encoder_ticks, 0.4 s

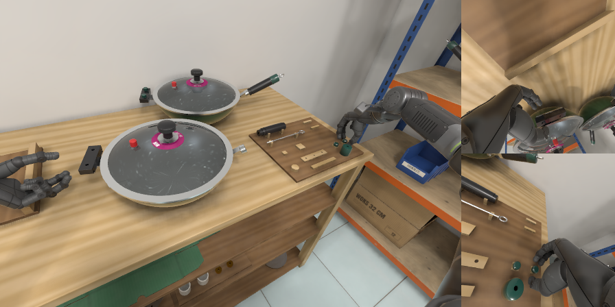R joints 83 82 -75 54 96 -53 -12, 473 -727 28, 1 0 -100, 95 -32 0, 30, tips 15 24 125, 23 69 125, 6 69 125, -10 41 66, -22 39 60. L joints 74 35 -55 73 106 -69 127, 626 81 98, 19 -98 0, 0 0 100, 44, tips 15 -17 124, 24 -76 126, 6 -77 126, -10 -41 66, -22 -39 60. Torso joints 206. Base. Head -30 33. Camera 136 -47 461, 65 -42 -64, -50 -87 6
2995,2983,1190,2662,3139,1449,1906,30,15,24,125,23,69,125,6,69,125,-10,41,66,-22,39,60,2891,2450,1425,2881,3257,1261,3491,44,15,-17,124,24,-76,126,6,-77,126,-10,-41,66,-22,-39,60,206,0,0,2048,1707,2424

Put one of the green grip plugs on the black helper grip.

2993,2983,1189,2662,3139,1451,1904,20,15,30,125,23,64,125,6,64,125,-10,41,66,-21,38,60,2891,2450,1425,2881,3257,1261,3491,44,14,-18,124,24,-76,126,6,-78,125,-10,-41,67,-21,-39,60,206,0,0,2048,1707,2425
